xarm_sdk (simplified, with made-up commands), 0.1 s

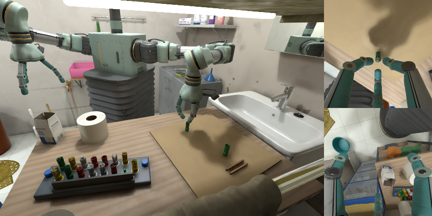R 449 -81 202, 0 0 -100, 0 100 0, 142, tips 0 -82 147, 71 41 147, -71 41 147. L 242 497 79, 0 0 -100, 87 50 0, 26, tips 0 21 147, 18 -11 147, -18 -11 147. Base. Camera 784 590 413, -81 -32 -48, -38 92 3
right.set_servo_cartesian([448.9, -81.1, 201.6, -179.9, -0.1, 180.0])
right.set_gripper_position(850)
right.move_thumb(0.0, -81.8, 146.7)
right.move_index(70.7, 40.8, 146.7)
right.move_middle(-70.7, 40.8, 146.7)
left.set_servo_cartesian([242.2, 497.4, 78.6, -179.9, 0.0, 119.8])
left.set_gripper_position(156)
left.move_thumb(0.0, 21.1, 146.7)
left.move_index(18.0, -10.6, 146.6)
left.move_middle(-18.3, -10.6, 146.9)
base.move(0.0, 0.0, 0.0)

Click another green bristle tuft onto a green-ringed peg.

right.set_servo_cartesian([448.7, -81.2, 201.9, -180.0, -0.1, 180.0])
left.set_servo_cartesian([242.4, 497.6, 77.1, -179.9, -0.1, 119.8])
left.set_gripper_position(155)
left.move_thumb(0.0, 21.2, 146.7)
left.move_index(17.6, -10.4, 146.3)
left.move_middle(-18.5, -10.9, 147.1)
base.move(-0.1, 0.1, 0.0)
